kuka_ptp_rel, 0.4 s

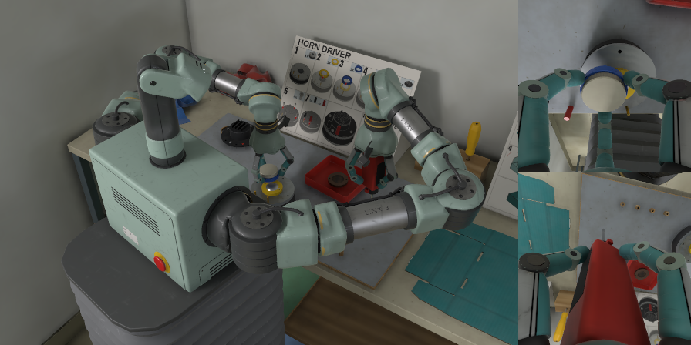R joints 90 38 -72 111 -133 136 123, 450 -172 1053, -1 0 -100, 17 99 0, 41, tips 0 -28 144, 26 13 145, -25 13 145. L joints 85 38 -95 117 -129 102 -3, 430 154 899, 0 0 -100, 64 -77 0, 52, tips 0 33 146, 30 -17 146, -30 -17 146. Torso joints 372. Base. Camera -456 -784 1986, 51 57 -64, 71 -70 -5

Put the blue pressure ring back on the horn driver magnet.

R: GRIP(26.1)
L: PTP_REL {A1 -1.11, A2 -1.74, A3 -0.28, A4 0.31, A5 -1.20, A6 -0.22, A7 2.28}
L: GRIP(37.6)
